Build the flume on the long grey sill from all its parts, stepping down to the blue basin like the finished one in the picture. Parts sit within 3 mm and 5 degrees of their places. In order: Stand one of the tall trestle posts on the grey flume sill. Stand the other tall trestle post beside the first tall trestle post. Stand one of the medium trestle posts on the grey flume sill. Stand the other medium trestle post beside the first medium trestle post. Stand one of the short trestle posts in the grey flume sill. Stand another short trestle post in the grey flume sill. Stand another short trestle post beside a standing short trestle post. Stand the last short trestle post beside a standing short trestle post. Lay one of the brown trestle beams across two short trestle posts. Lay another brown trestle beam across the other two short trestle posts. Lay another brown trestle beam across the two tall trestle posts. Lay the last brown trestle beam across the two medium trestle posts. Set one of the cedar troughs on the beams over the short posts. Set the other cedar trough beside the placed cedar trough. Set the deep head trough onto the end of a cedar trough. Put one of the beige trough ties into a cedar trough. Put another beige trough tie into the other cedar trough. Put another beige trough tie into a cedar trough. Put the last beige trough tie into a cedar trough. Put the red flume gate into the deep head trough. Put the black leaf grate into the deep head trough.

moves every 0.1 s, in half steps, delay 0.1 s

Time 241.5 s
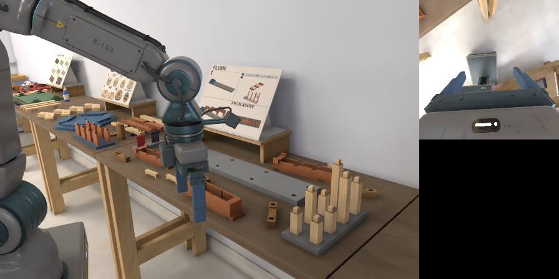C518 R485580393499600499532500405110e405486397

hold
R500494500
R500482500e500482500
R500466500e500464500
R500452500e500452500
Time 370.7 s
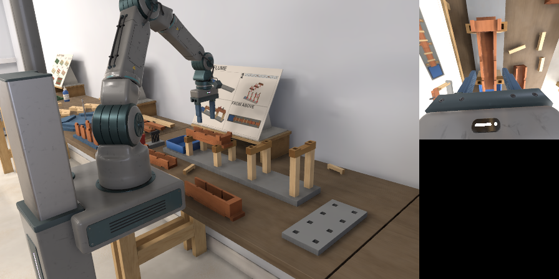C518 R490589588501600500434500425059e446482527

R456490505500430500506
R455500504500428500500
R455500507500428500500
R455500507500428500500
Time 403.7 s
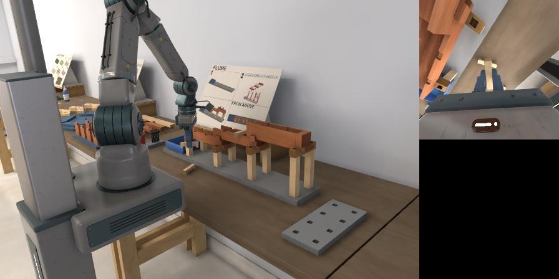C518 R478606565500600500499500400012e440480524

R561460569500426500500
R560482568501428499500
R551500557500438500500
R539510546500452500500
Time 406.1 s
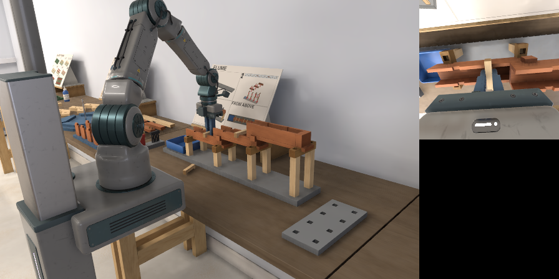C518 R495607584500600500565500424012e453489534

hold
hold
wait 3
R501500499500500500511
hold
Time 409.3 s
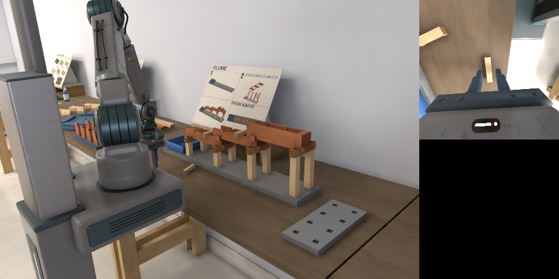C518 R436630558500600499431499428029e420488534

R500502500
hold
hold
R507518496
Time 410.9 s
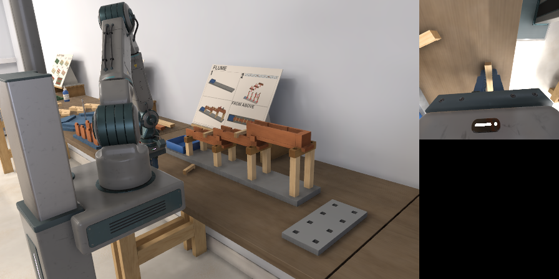C518 R438637557500600500430500428013e426492540

R502468504500496500500
R519432518501484501500
R536408532501468501500
R559410551500450500500
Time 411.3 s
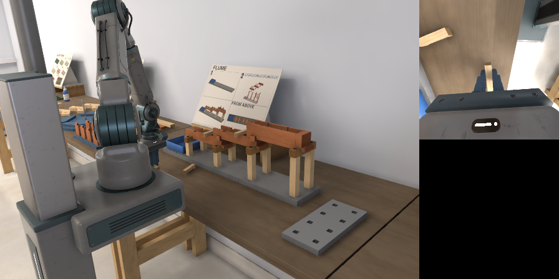C518 R441625560499600501439500421013e422486531

R571420562500436500500
R578426569500430500500
R580426570500428500500
R580426570500428500500
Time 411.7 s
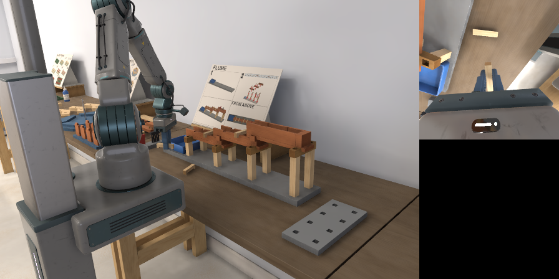C518 R456610573499600500482500402012e429481527

R580428570500430500500
R578436569501430501500
R578450569501430501500
R578472569500430500500
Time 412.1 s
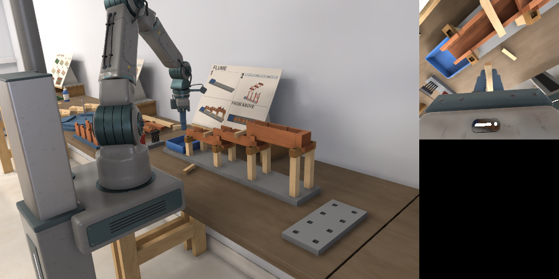C518 R472596587498600499531500405012e439482528

R575494566500432500500
R557518551500448500500
R536534532500466500500
R516534515500484500500
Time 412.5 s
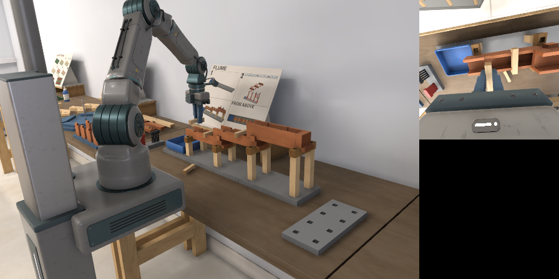C518 R485599598498600497564499423013e449490536

R506524506
R501512501
hold
hold
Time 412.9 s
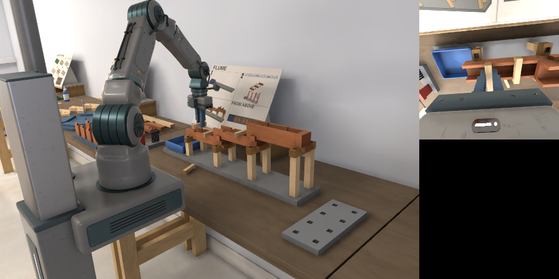C518 R485602599498600498566499425013e450492538

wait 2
R500502500
R500508500
R500512500501500499500
R500512500
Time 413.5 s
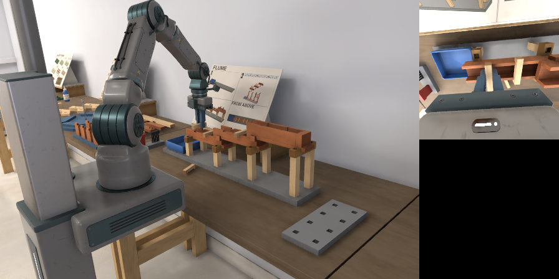C518 R485603599498600498566499425013e450493539

R501510501
R501512501501500499500
R501512501e494506506
R500500500
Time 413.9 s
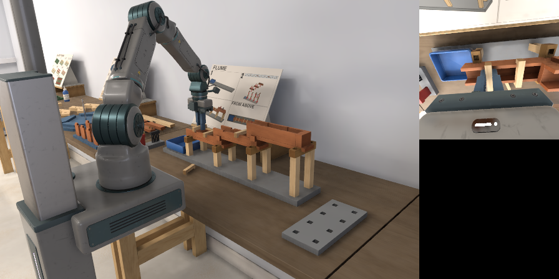C518 R486605599500600499566499425012e450493539

hold
R500500500
hold
hold
hold
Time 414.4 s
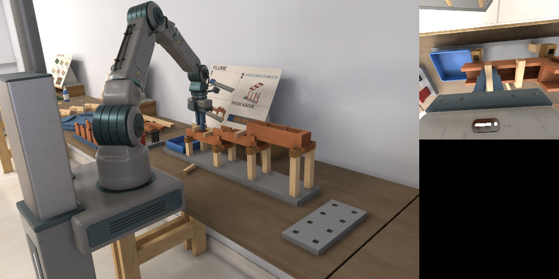C518 R486605599499600499566499425013e449493539

hold
R499498499
R499496499
hold
R501496499
R501502499
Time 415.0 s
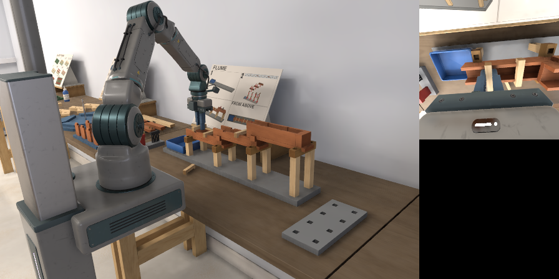C518 R485604599499600499566499425012e449493539

R501506499
R500512500
R500512500
R500500500
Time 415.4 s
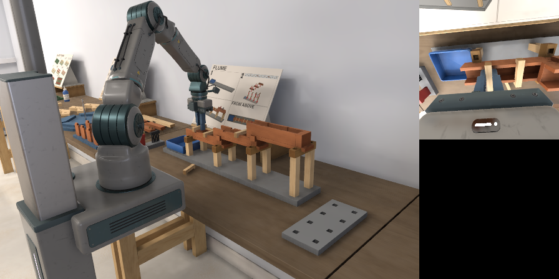C518 R486605599500600499566499425013e449493539

hold
hold
hold
hold
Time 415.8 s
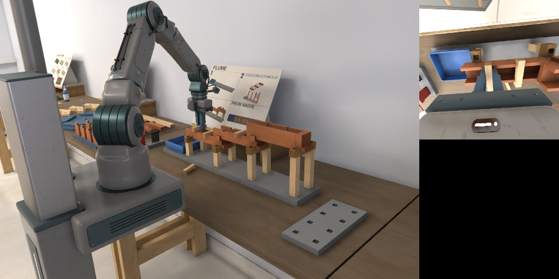C518 R486605599499600499566499425012e449493539

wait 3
R500498500
R500496500
hold
R501498501
R501504501
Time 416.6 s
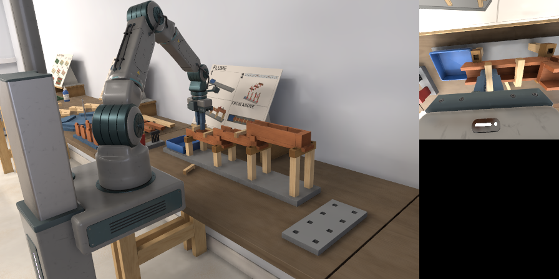C518 R486604599499600499566499425012e449493539

R500510500500498500500
R500512500
R500514500
R500500500
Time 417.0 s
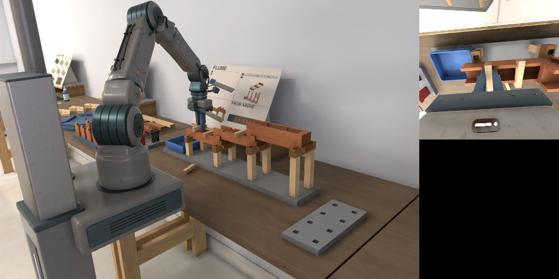C518 R486605599500600499566499425012e449493540

hold
hold
hold
hold
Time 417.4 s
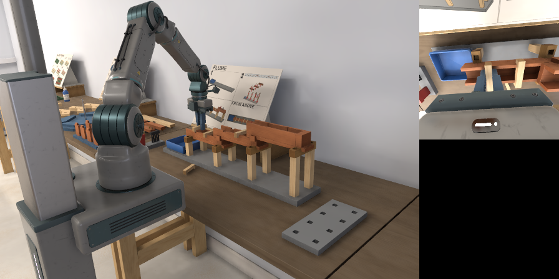C518 R486605599499600499566499425012e449493539

hold
R501496499
R501494499
R500494500
hold
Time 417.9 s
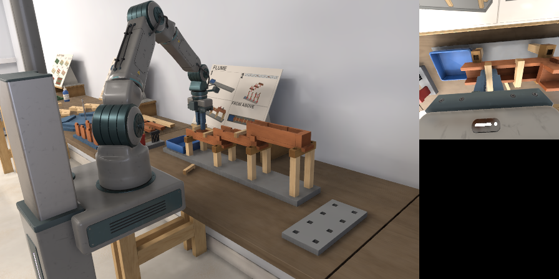C518 R486604599499600499566499425012e449493539

hold
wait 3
R499504499
R499508499
R500510500
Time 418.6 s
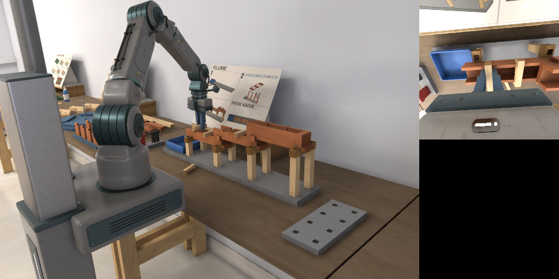C518 R486604599499600499566499425012e449493539

R500510500
R500516500
R500500500
hold
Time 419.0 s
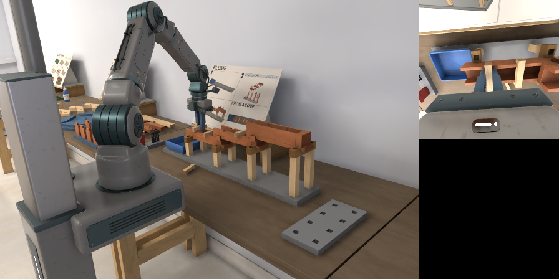C518 R485605599500600499566499425012e449493539

hold
hold
hold
hold
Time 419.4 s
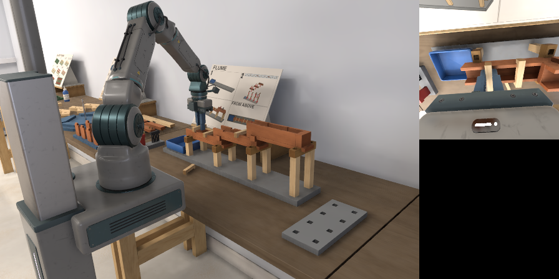C518 R485605599499600499566499425012e449493539

hold
R500498500
R500496500
R501496499
R501500499501502499500
R501506499
R500510500
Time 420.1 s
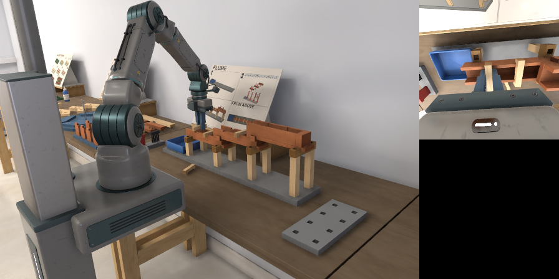C518 R486605599500600499566499425012e449493539

R501512499
R500500500
hold
hold
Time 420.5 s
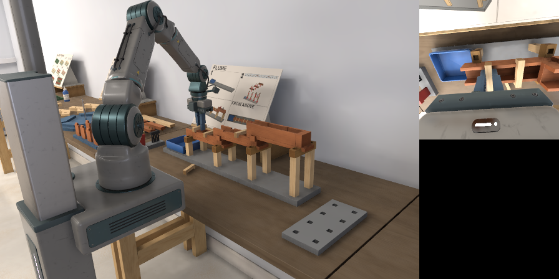C518 R486605599500600499566499425012e449493539

hold
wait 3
R501498499
R500496500
hold
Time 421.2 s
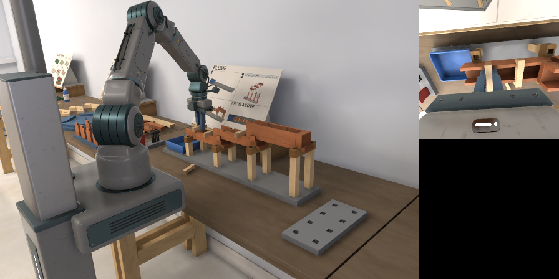C518 R486605599500600499566499425012e449493539

R499500501
R499506501
R500510500
R500512500
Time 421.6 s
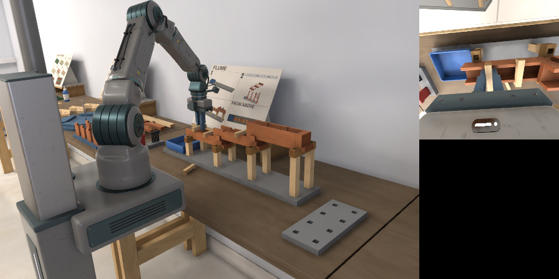C518 R485605599500600499566499425012e449493539

R500500500
hold
hold
hold
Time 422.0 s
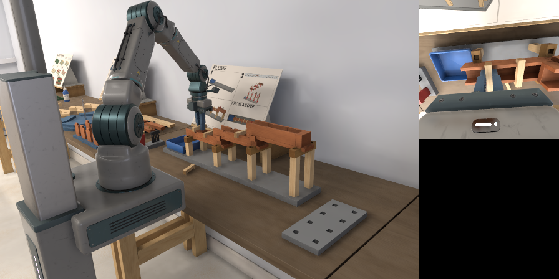C518 R485605599500600499566499425012e449493539

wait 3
R500498500
R501496499
hold
R503500500
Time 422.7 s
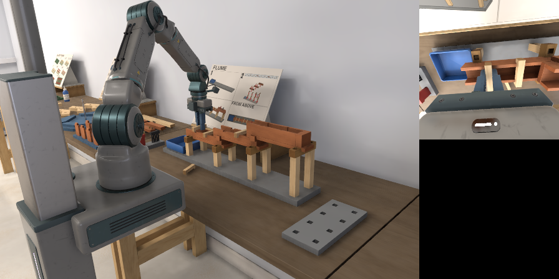C518 R486604599500600499566499425012e449493539

R501506501
R500510500
R500512500
R500516500
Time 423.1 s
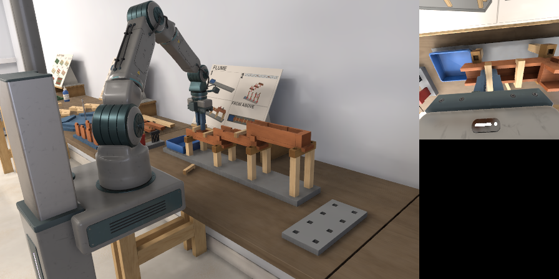C518 R486605599500600499566499425012e449493539

R500500500
hold
hold
hold
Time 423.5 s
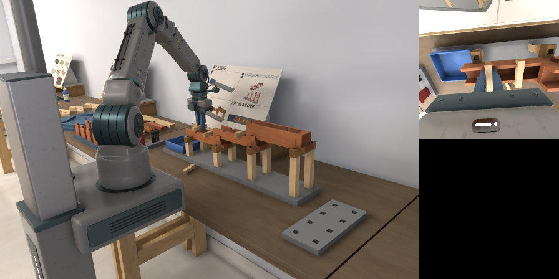C518 R486605599500600499566499425012e449493539

hold
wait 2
R500498500
R499496499
R499496499500498500500
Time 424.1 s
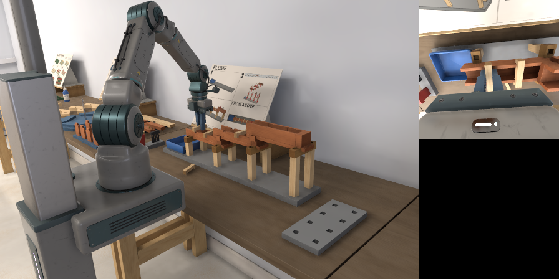C518 R486604599500600499566499425012e449493539

R500500497
R500506497
R499510499
R500512500
